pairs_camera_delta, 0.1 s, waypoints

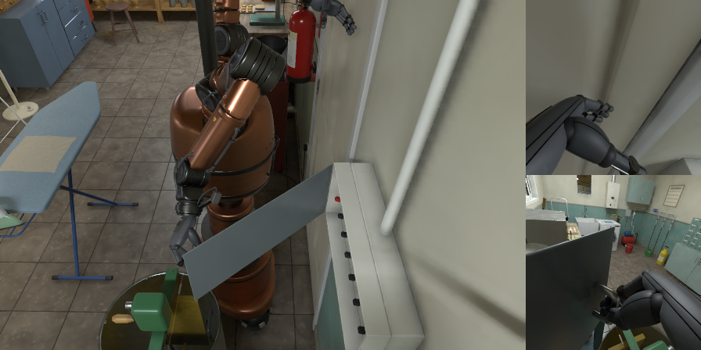R -154 209 866, 46 86 20, -70 49 -51, 0, tips 12 35 104, 18 42 106, 3 48 105, -12 44 103. L 217 -427 1052, 17 94 -28, -94 7 -34, 81, tips 13 10 103, 18 -89 104, 3 -89 105, -11 -90 102. Camera 2089, 0 -72 -69

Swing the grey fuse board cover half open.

R: position x=+3 y=-3 z=-2 rotation rx=-0.2 ry=-0.3 rz=-0.5 thumb thumb_x=+0 thumb_y=-2 thumb_z=+0 index index_x=+0 index_y=+0 index_z=+0 middle middle_x=+0 middle_y=+1 middle_z=+0 ring ring_x=+0 ring_y=+2 ring_z=+0 | L: position x=+1 y=-1 z=+1 rotation rx=-0.1 ry=+0.0 rz=+0.0
